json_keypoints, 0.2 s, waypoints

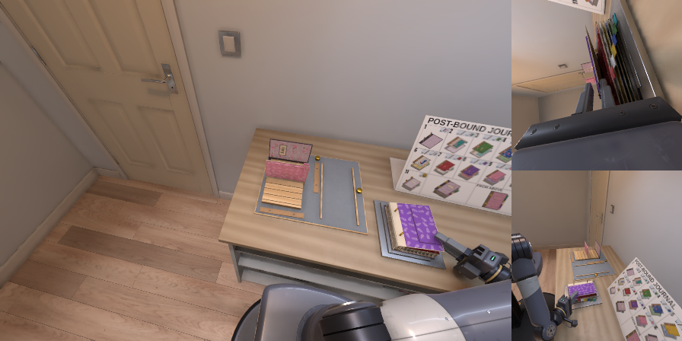R 403 -327 76, 64 76 -13, 0 -17 -99, 16. Base. Camera 15 169 732, 62 14 -77, 22 -97 0
{"arm": {"points": [326.2, -417.8, 91.3, 402.9, -323.8, 93.5, 403.0, -330.0, 57.9]}, "base": [0.0, 0.0, 0.000]}

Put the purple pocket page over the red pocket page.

{"arm": {"points": [325.6, -434.5, 92.2, 402.3, -340.5, 94.4, 402.5, -346.7, 58.8]}, "base": [0.0, -0.1, 0.000]}
